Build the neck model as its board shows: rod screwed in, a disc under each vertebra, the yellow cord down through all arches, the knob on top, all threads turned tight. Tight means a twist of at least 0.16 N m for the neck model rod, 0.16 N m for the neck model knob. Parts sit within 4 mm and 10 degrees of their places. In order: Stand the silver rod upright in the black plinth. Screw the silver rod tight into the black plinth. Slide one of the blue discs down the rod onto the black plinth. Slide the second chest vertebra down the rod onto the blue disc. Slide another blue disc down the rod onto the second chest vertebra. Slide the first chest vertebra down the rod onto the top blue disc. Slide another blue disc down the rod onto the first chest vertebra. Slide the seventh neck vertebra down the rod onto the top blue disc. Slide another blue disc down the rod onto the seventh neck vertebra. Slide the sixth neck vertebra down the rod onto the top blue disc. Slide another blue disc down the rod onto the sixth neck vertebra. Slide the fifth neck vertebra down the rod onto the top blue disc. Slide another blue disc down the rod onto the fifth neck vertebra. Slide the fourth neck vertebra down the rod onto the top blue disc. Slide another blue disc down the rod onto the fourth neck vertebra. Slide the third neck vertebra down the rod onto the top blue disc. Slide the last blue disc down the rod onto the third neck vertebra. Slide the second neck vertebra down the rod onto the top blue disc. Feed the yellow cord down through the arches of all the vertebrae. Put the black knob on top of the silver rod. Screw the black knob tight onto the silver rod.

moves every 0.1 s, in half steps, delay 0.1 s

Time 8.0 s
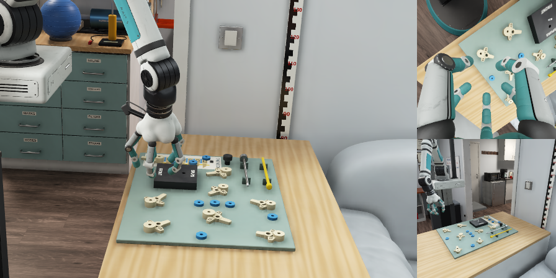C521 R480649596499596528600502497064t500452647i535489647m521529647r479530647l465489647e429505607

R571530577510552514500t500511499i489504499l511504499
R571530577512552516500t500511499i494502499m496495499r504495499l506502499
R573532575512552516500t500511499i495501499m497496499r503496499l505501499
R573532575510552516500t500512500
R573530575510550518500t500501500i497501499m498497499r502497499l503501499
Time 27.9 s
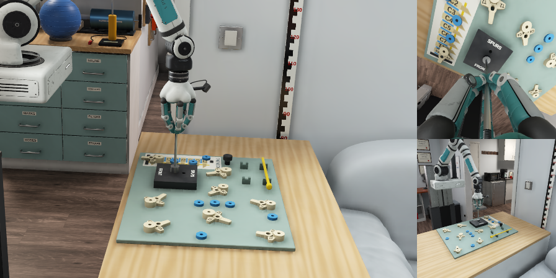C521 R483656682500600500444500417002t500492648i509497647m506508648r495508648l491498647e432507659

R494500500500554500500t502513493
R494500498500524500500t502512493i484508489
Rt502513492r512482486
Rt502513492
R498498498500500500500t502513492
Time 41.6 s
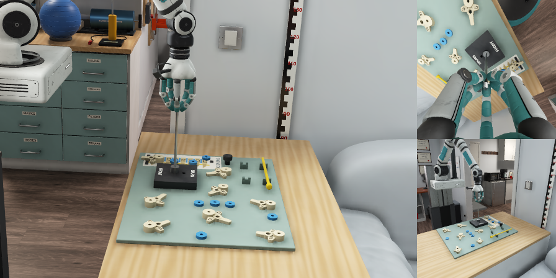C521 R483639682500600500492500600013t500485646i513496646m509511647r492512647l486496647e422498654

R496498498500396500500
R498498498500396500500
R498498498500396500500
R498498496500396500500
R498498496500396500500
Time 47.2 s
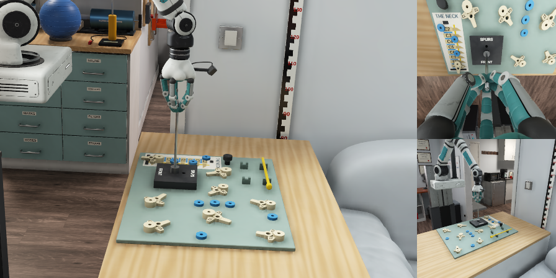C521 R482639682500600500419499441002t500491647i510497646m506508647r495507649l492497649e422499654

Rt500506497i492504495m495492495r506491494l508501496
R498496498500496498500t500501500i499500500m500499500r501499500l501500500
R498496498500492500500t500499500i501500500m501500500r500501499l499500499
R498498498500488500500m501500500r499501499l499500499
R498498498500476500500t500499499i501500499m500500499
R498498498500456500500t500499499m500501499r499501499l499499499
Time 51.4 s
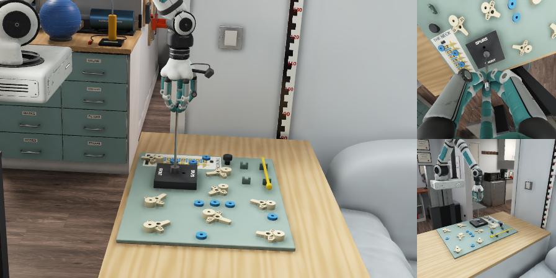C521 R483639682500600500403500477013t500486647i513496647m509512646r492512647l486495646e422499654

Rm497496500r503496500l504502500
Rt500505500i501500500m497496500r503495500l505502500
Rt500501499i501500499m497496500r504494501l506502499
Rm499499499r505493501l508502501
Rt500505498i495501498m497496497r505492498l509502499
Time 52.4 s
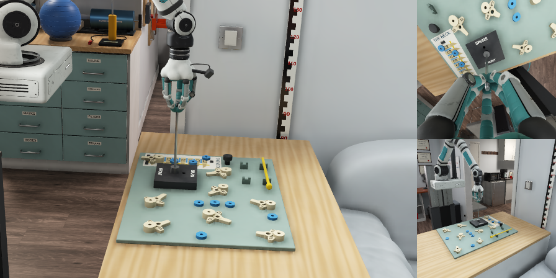C521 R483639682500600500402500478003t500491647i510497646m506509646r495508648l492498647e422499654

R498496498500548500500
R496496498500566500500
R496496498500584500500
R496498498500596500500
R496498498500602500500t500512493i486506491m490488491r508489492l512502493
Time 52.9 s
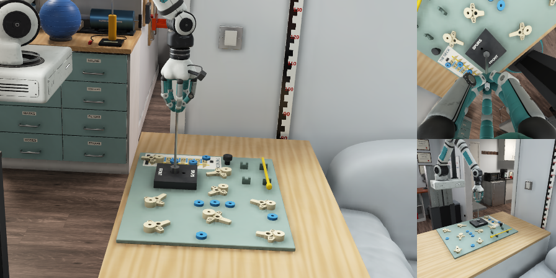C521 R483639682500600499406500535003t500491648i510496647m507508647r496508647l492498647e422499654

R496498498500606500500t500513492i485507490m489487490r508488492l513502492
R496498498500606500500t500514492i484507489m488487489r508487491l514503491
R496496498500606500500
R496496500500606498500i484507489r509488491
R496496500500606498500l513502492
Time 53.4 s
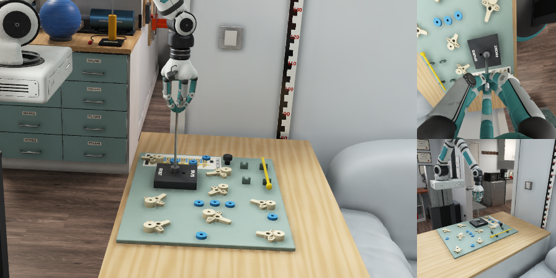C521 R483639682500600499477501597003t500491647i510497647m506508647r496508647l492498647e422499654

R496496500502604500500
R496496500502604500500
R496496500500606500500
R496496502500606500500
R496496502500604500500t500514491i484508489m489486489r509489492
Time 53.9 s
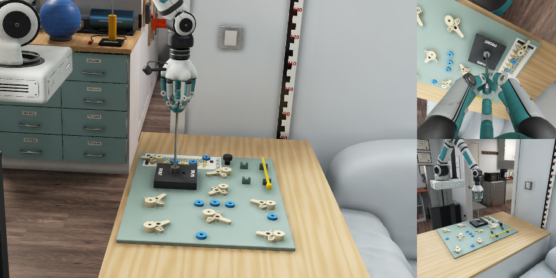C521 R483639682500600499568501573003t500491647i509497646m505508646r495508647l491498647e422499654

R496496502502604500500
R498496502502606498500
R498496500500606498500
R498496500500606500500
R498496500502606500500
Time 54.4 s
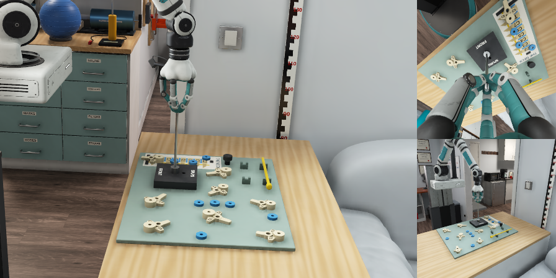C521 R482639682500600499599500485003t500492647i509498646m505509647r495509648l491499647e422499654

R498496500502606500500
R498496500500604500500
R498496500500604500500r508488492l513501493
R498496500500606498500
R498496500500606498500
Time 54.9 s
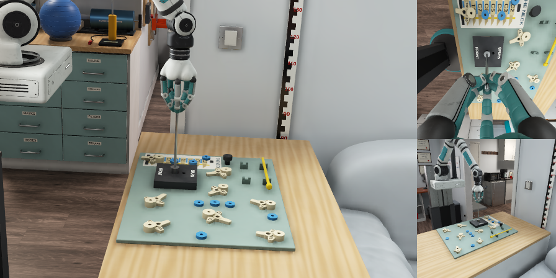C521 R482639682500600500543500410003t500492647i509498646m505509647r495509648l491499647e422499654

R498496500500606500500
R498496498500606500500t499514491i484508488m488485488r509487491l512501493
R498498498500604498500
R498498498500600498500
R496496498500586500500
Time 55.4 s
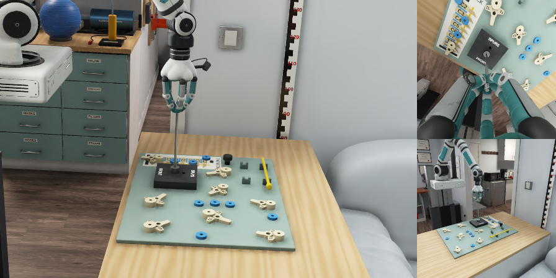C521 R483639682500600499449499414003t500492647i509498646m505509647r495509648l491499647e422499654

R496496498500566500500
R496498498500536500500
hold
R496496498t499514491m487485487r509488491
Rt499514491
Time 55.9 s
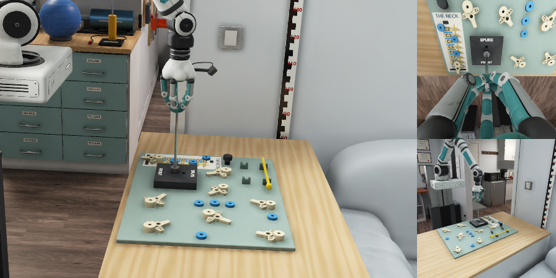C521 R483639682500600499420499440003t500492647i509498646m505509647r495509648l491499647e423499654

Rt499510494i489506492m491490492r506492494l508501496
R496496498500496500500t500502499i497501498m498498498r501498499l502500499
R496496498502492500500t500499500i501500500m500501500r499500500l499500500
R496498498502488500500r499501500
R498498498500480500500t500499500m500500499l499500500
R498498498500460500500i500500499m500501499
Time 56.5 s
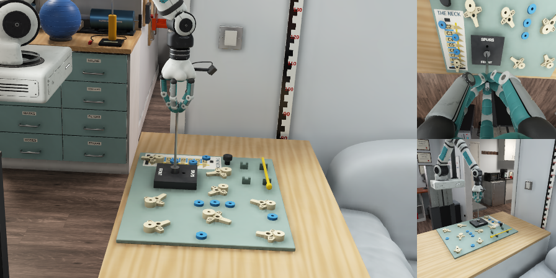C521 R483639682500600500426500433007t500490647i512497647m507511647r494510648l490498647e423499654

R498498498500438500500t500497499i503499499m502503499r498503499l497499499
R498498498500416500500t500496499i504499499m503503499l496499499
R498498498500402500500m501501500r498503499
R498498498500396500500i501499501r498501500l498499500
R498498498502394500500i499499501m500499500r499500500l499499500
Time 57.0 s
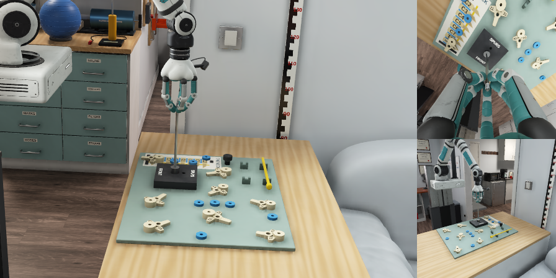C521 R483639682500600499494499400014t500486646i515496646m509513647r492513647l486497646e422499655

R498498498502394500500r499499500l500499500
R498498496500396500500m500499500
R498498498500396500500
R498498498500394500500r500499499
R498498498500394500500
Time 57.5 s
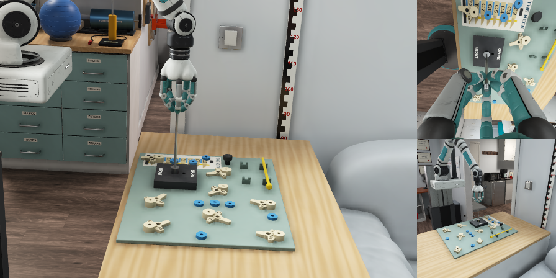C521 R483639682500600500580500440014t500486646i514496647m509512647r491512647l486496646e422499654

R498498498500394500500
R498498498500396500500
R498498498500396500500
R498498498500404500500
R498498498500420500500
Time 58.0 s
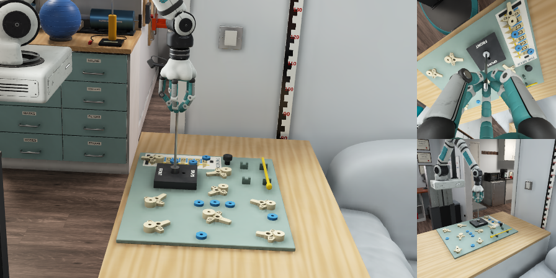C521 R483639682500600500595500530013t500486646i514496647m509512647r491512646l486496646e422499654

R498498498500448500500
R498498498500476500500
hold
hold
Rt500502500i498501500m499498500r501499500l502500500
R496498496t500505500i495501500m497496500r503497500l505501500
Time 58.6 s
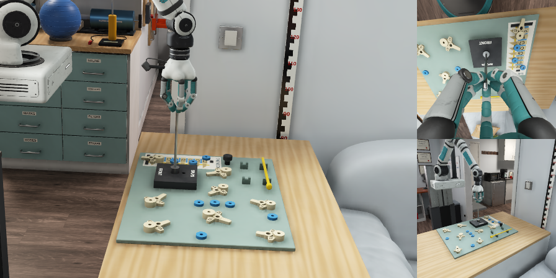C521 R483639682500600500585500552013t500486646i514496647m508512647r491512646l486496646e422499654

Rm497496500
Rt500505500i494502500m497496500r503496500l505501500
Rt500506500i493502501m496495500r503496500l501500500
Rt500505499i492503501m495493501r501499499l500500499
Ri491503498m495492499r503496497l505502497
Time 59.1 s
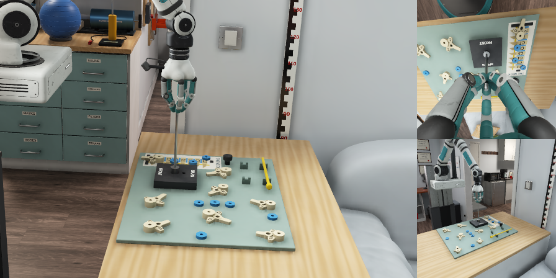C521 R482639682500600500585500552005t500490648i509497650m505509649r493509648l488497648e422499654

Rt500507495i490503491m494491492r506491493l512504493
Rt500510492i486504487m491487486r509487490l517505490
Rt500509494i489503490m493490489r508489493l514504493
R498496498500504500500t500508495r507490494l512504493
R498494500500518500500i489503493r506491494
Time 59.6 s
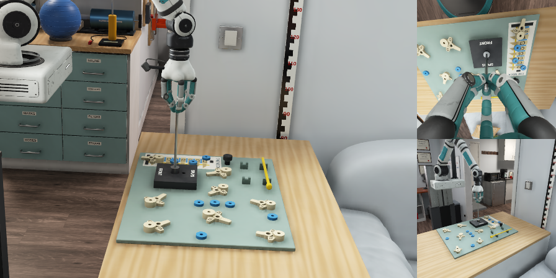C521 R482639682500600499586500551003t500491647i508498647m506508647r494509646l490497647e422499654

R496496500500536500500r506490494
R496496498502558500500
R496496498502576500500t500509495i488504492m490490492r506488492l514504492
R496496498500590500500t500510494i487505491m489489490r506486491l515503491
R496496498500600500500t500511494i485506490m487489489r506485490l517502490
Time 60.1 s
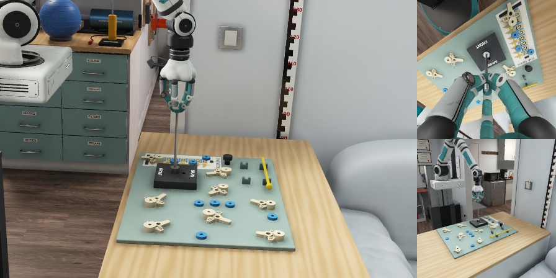C521 R482639682500600500600500496003t500491646i508497647m506507647r495509646l490499647e422499654

R496496498500604500500
R496496498500606500500i486506491r506484490
R496496498500606500500l517501490
R496496498500606498500
R496496498500604498500
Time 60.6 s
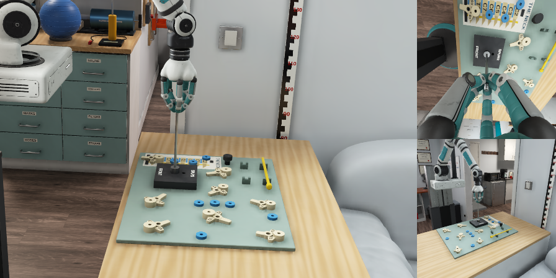C521 R483639682500600500553500415003t500491647i508497647m507507647r496509646l491498646e422499654

R496496500500604500500i486507491m486489490l517501490
R496496498500606500500
R494496498500606500500m485489489r505483490
R494496498500604500500
R494496498500602500500
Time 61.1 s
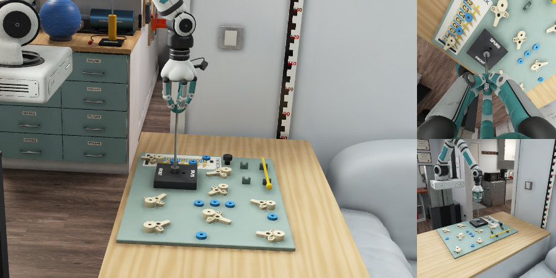C521 R483639682500600500460500408003t500491647i509496648m507507647r497509646l491498646e422499654

R496496500500588500500i487509491m484491489r503483490l517499490
R496496500500568500500
R496496498500540500500t501511493i487511490m482492489r501482490l518497490
hold
Rt501511494i488513491m481494490r500481490l518495490
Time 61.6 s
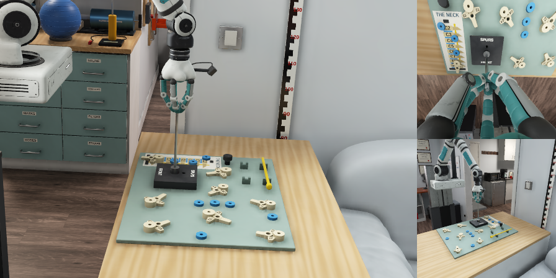C521 R483639682500600500420500439003t500491647i508495648m509505647r498509646l492499646e423499654

Rt501511493m481494489
Rt501508496i491508494m487494493r501487493l512498494
R496494498500496500500t500502498i497503498m496498498r501496498l504499498
R496494498500494500500t500500499i500500499m501500500r501501500l500501500
R496496498t500500499r500501500l499500500
R496500498500496500500t500500499i500501500m500501500r500501500
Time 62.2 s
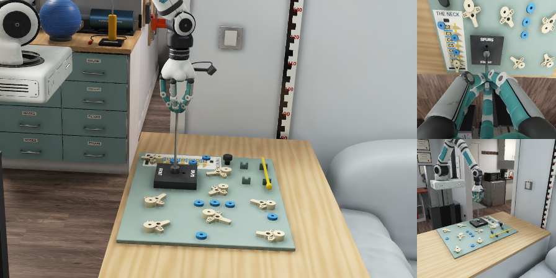C521 R482639682500600499422500437006t500489647i510493648m511506648r497510646l491499647e422499654

R498508498500488502500t500499499i500501499m499501499r499501499l499500499
R500520500496476506500t500497500i502500499m501503499r498503500l496499500
R500536502482452514500t500493500i507499498m502507499r494506500l493497500
R500550506470432522500t500490500i511499498m504511498r492507500l490495500
R500554508458424523500t500489500i511499499m504511499r491508500l489495500
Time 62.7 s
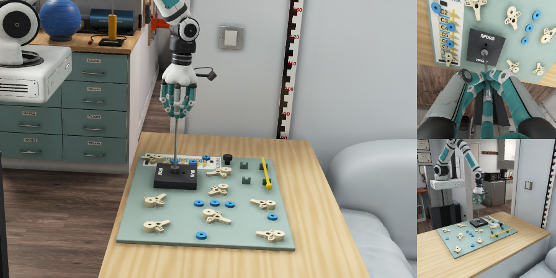C521 R482647683492599486448484416017t500483646i516493646m512512646r493514646l485497646e430506661

R498554508452424519500m503508501r493506501l491496501
R494554506452424511500
R492556504458424503500m501502501
R490556502474420498500l499499500
R490556498488418498500
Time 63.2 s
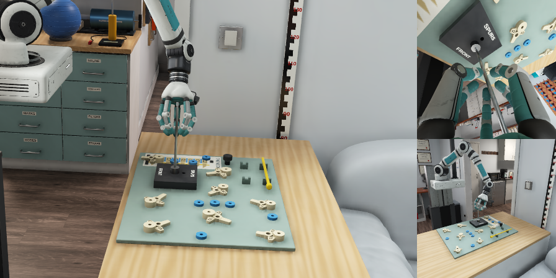C521 R482662684509585448515447417033t500475646i523492646m515520647r486520647l477493647e434523681

R490552494496422498500
R492550494500426498500
R492544494502432500500
R492540494502440500500
R494542496502454500500
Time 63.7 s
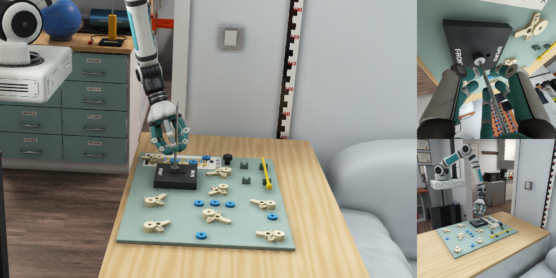C521 R481674683538584461560445441034t500475646i523492646m515520647r486520647l476492646e433525685

R494548496500470500500
R498544498500484500500
R500534498
R498518498
R498506498
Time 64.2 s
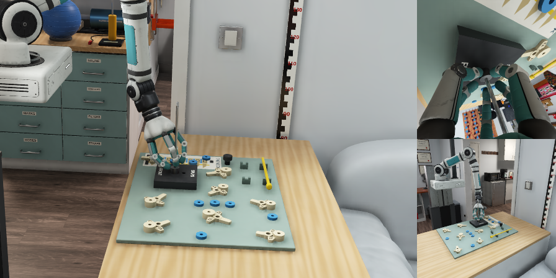C521 R481686683545584469570446454034t500475646i523492646m515520647r486520647l476492646e437534687

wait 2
Rm499500500
R498498498t500503500i497501500m497497500r502497500l503501500
R498500498t500505500i496502500m497496500r503496500l505501500
Rm497496500r503496500
R498500498t500505500i496502500m497495500r503496500l505502500
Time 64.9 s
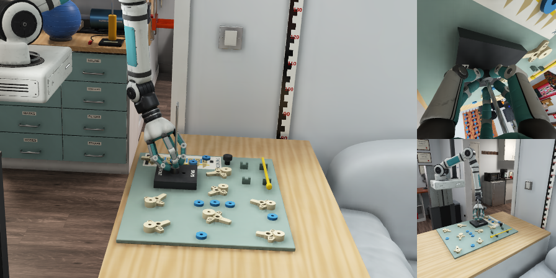C521 R481686683545584469570446454026t500479646i521493646m512517647r488517647l480493647e437534687

R498500498t500505500i496501500m497495500r503496500l505502500
R498502498t500505500i496501500m497495500r503495500l505502500
Rt500499500i495501500m496495500r503495500l500500499
R500502498i500499500m496495500r503495500
Rt500506497i492502496m495493495r505493495l510502495
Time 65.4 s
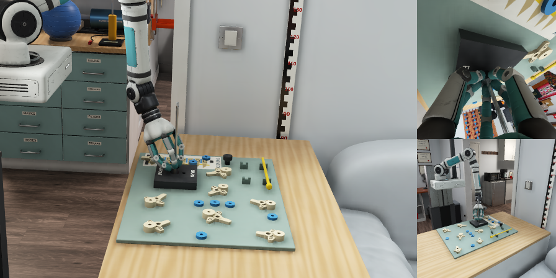C521 R481687683545584470570445454018t500481647i517494647m509513648r490513648l481494647e437534688

R500504496t500517491i480507487m487483485r513483485l524507487
R498504496500506500500t500525484i469511476m480473472r520473473l534511476
R500502498500514500500t500526483i467511473m478470469r522470470l535512473
R502502500500524500500t500524484m477469468
R502502500502534500500i468511475r521469469
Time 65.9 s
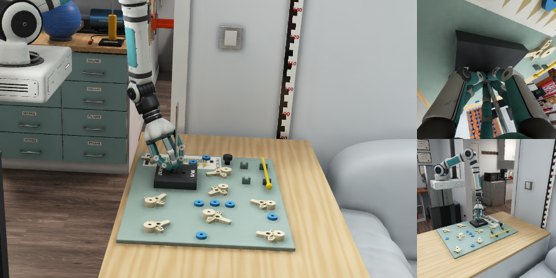C521 R481687683542583465565445448016t500485645i515495645m510513648r491514648l484496646e437536689

R504502500502542500500t500523485m477470469l534510474
R504502500502548500500r521468469
R504502500502550500500
R504502498500550500500i469512475r520467468l532512474
R504500498500552502500
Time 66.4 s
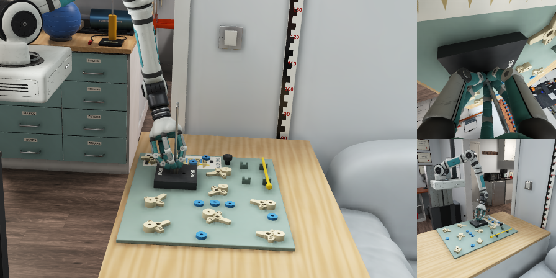C521 R481687684525583451538445426016t500486645i515494645m512513648r493515648l485496646e439540689

R504500496502552502500t500521486i470513476m474471469
R504500494502552500500i472514478r518465469l534509474
R502500494500552500500i474516479m473472469r517465469l536507473
R502502492500552502500t501519488i476518480m472473469r517463467l538504471
R500502492500552502500t500520486i473513477m474472469r519466468l536502472
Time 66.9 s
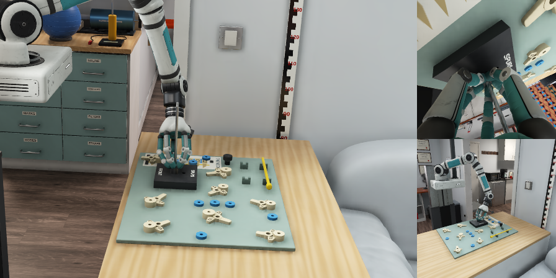C521 R483687684502584446502446416016t500489643i511491644m514511648r494518649l483504645e443545687

R500502490500548502500
R498504490498542502500r518467470l536499474
R496504490498534502500
R496504490498524502500
hold
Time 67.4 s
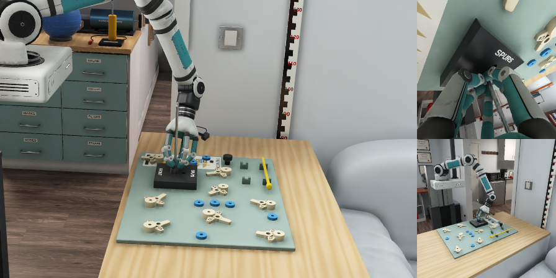C521 R483687684485584448475446420015t500490643i510489643m518507647r494515647l485506645e447548684

hold
R496502490t500518487i474515479m471475471r518470472l533499475
R496498488t500508493i484512487m477483480r511479482l523497484
R496494488t500489501i505504499m492503494r496499495l500492497
R496488492502502502500t500478503i522499503m503519499r486515500l481487501
R502484506510502498500t500480503i526499504m506525501r484519501l477486502
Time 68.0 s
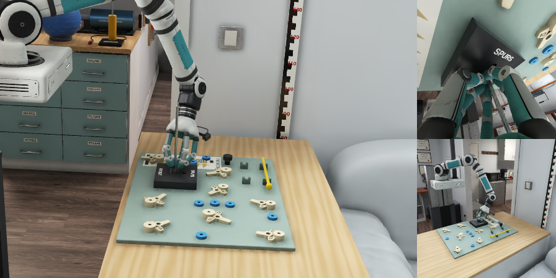C521 R483686684484584448474446420015t500485643i513487643m516506644r492513644l485501643e447547683

R508482528522502494500t500482503i524500504m509523504r485519503l479489504
R517476560540496491500i511500502m504512502r493509501l490494502
R521466578556484489500r498502501
R513452568550456497500i499500500m500501500
R499442546534428504500
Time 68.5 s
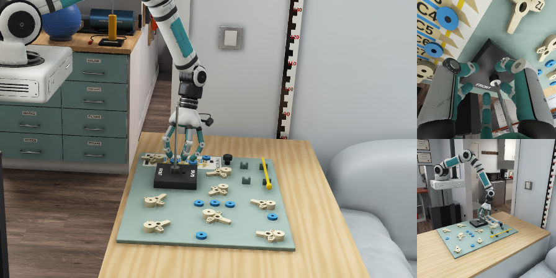C521 R487680698492597478479476405059t500463647i537488647m522531647r477531647l464489647e443533679

R492438534520410510500
R488438526514404510500
R486438524512402510500
R486436522510400510500
R486434522510398508500
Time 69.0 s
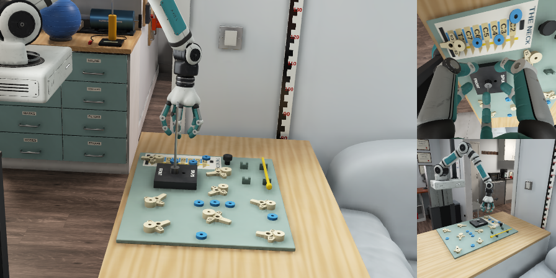C521 R485664707497599490560494420059t500463647i536488647m522531646r478530647l464489647e435520676

R486436524510396506500
R486436524508396504500
R486436524508398504500
R486438522508400504500
R486444520506404502500
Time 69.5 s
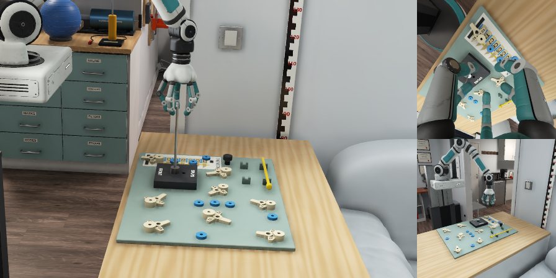C521 R482647714499600496600501503059t500463647i536488647m522531646r478530647l464489647e426509672

R488464516506426500500
R492488510504452500500
R498500504502474500500
hold
R498498498
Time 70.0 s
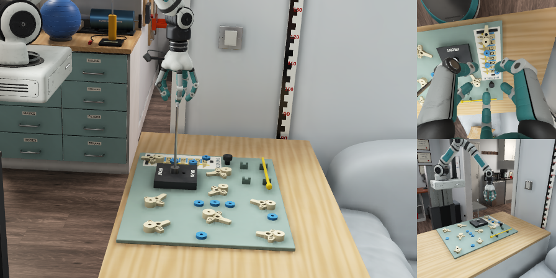C521 R480641718500600500586500551059t500463647i536488647m522531646r478530647l464489647e424507672

hold
hold
R498502498
R498512498e500514502
R498524498e500528500
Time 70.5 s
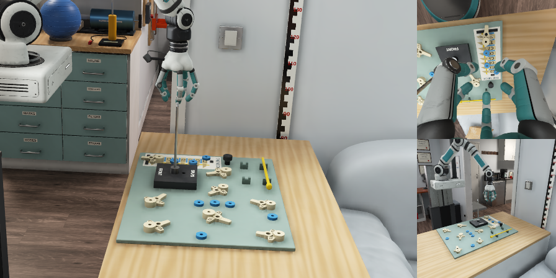C521 R480643718500600500586500551059t500463647i536488647m522531646r478530647l464489647e424508672

R498534496e498538500
R498540498e500544502
R498550498e504550504
R498550498e504550504
R498546498e502548504
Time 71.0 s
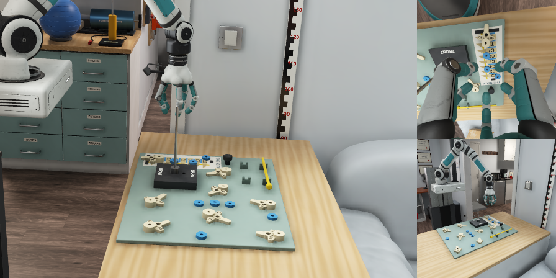C521 R480655718500600500586500551059t500463647i536488647m522531646r478530647l464489647e424520672

R498542498e500544502
R496542498e500544502
R498540498e500544502
R498540498e500544502
R498540496e500544502
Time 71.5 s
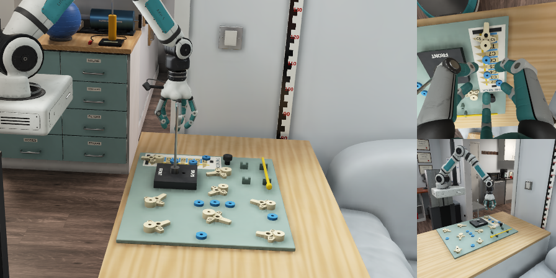C521 R480667718500600500586500551059t500463647i536488647m522531646r478530647l464489647e424532672

R498540496e500544502
R498538498e500542502
R498536498e500540502
R498536498e500540502
R498538498e500542502
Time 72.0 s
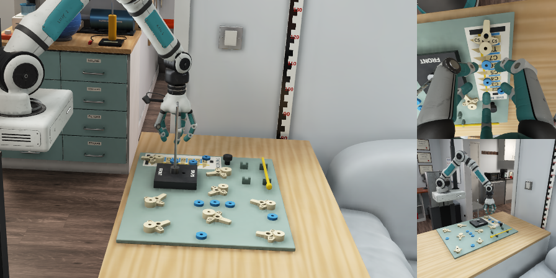C521 R480678718500600500586500551059t500463647i536488647m522531646r478530647l464489647e424542672

R498538498e500542502
R498534498e498540500
R498526498e496536498
R498516498e496526498
hold
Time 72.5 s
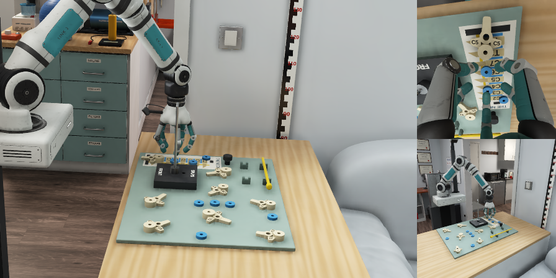C521 R480686718500600500586500551059t500463647i536488647m522531646r478530647l464489647e424552671

hold
hold
hold
hold
R500512496t500502500i497501500m499498500r502497500l503501500
R500526496t500505500i495502500m497496500r504495500l505501500
